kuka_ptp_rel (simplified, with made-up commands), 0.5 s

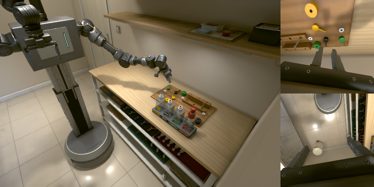R joints 153 13 -121 124 -42 43 -158, 373 -103 510, 0 0 -100, 0 100 0, 110. L joints 35 29 9 64 -1 -88 47, 600 648 165, 15 39 -91, -93 36 0, 25. Torso joints 929. Base. Camera 1218 -192 819, -60 51 -61, 66 75 -2

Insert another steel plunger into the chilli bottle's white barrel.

L: PTP_REL {A1 -0.02, A2 2.06, A3 1.68, A4 -5.14, A5 0.98, A6 3.86, A7 0.10}
